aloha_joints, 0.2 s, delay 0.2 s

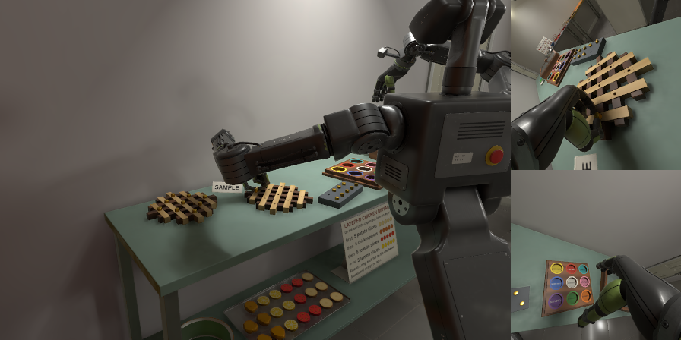R joints 117 36 -84 109 -98 93 -108, 463 -103 328, 1 0 -100, 100 0 1, 96, tips 15 -12 123, 21 106 124, 4 106 125, -13 107 122, -28 104 102. L joints 41 66 -40 78 112 -85 -96, 435 388 24, 11 -6 -99, 10 99 -5, 2, tips 17 -34 106, 18 -57 109, 6 -46 62, -10 -44 55, -22 -42 50. Torso joints 415. Base. Camera -663 638 484, 92 -21 -32, -22 -98 0
[0.709, 1.148, -0.698, 1.367, 1.946, -1.486, -1.674, 0.02, 0.017, -0.034, 0.106, 0.018, -0.057, 0.109, 0.006, -0.046, 0.062, -0.010, -0.044, 0.055, -0.022, -0.042, 0.050, 2.047, 0.636, -1.460, 1.905, -1.704, 1.623, -1.885, 1.00, 0.015, -0.012, 0.123, 0.021, 0.106, 0.124, 0.004, 0.106, 0.125, -0.013, 0.107, 0.122, -0.028, 0.104, 0.102, 0.415, 0.000, 0.000, 0.000]

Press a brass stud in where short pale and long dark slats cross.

[0.708, 1.132, -0.743, 1.326, 1.948, -1.455, -1.718, 0.00, 0.020, -0.052, 0.096, 0.023, -0.038, 0.095, 0.007, -0.045, 0.063, -0.010, -0.043, 0.056, -0.022, -0.042, 0.050, 2.043, 0.631, -1.463, 1.899, -1.708, 1.620, -1.886, 1.00, 0.015, -0.012, 0.123, 0.021, 0.106, 0.124, 0.004, 0.106, 0.125, -0.013, 0.107, 0.122, -0.028, 0.104, 0.102, 0.416, 0.000, 0.000, 0.000]
